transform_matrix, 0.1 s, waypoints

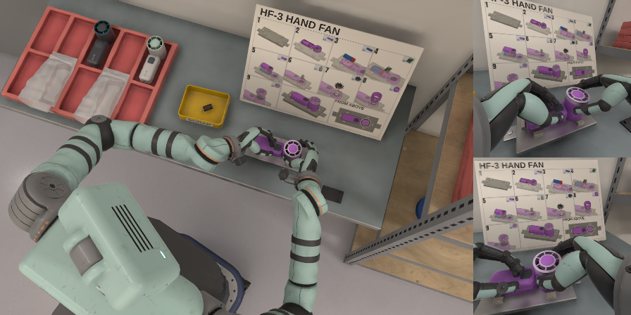R 543 -102 56, 17 71 -68, 97 -23 0, 41, tips 14 13 104, 19 66 105, 4 67 105. L 517 -51 59, 21 -74 -64, -96 -26 0, 13, tips 12 -26 104, 18 -52 105, 4 -51 104. Base. Camera 146 -215 1263, 24 18 -95, 56 -83 -2
right matrix: 0.151 0.974 0.167 0.543 0.663 -0.225 0.714 -0.102 0.734 0.003 -0.680 0.056; gripper: 0.041; thumb: 0.014 0.013 0.104; index: 0.019 0.066 0.105; middle: 0.004 0.067 0.105
left matrix: 0.166 -0.964 0.205 0.517 -0.617 -0.264 -0.741 -0.051 0.769 -0.004 -0.639 0.059; gripper: 0.013; thumb: 0.012 -0.026 0.104; index: 0.018 -0.052 0.105; middle: 0.004 -0.051 0.104
base: 0.000 0.000 0.000

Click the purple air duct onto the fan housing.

right matrix: 0.151 0.973 0.172 0.543 0.669 -0.229 0.708 -0.102 0.728 0.008 -0.685 0.061; gripper: 0.027; thumb: 0.017 0.046 0.094; index: 0.018 0.043 0.100; middle: 0.004 0.054 0.102
left matrix: 0.172 -0.964 0.202 0.516 -0.619 -0.265 -0.739 -0.050 0.766 0.003 -0.643 0.055; gripper: 0.014; index: 0.018 -0.053 0.105; middle: 0.003 -0.054 0.106
base: 0.000 0.000 -0.001
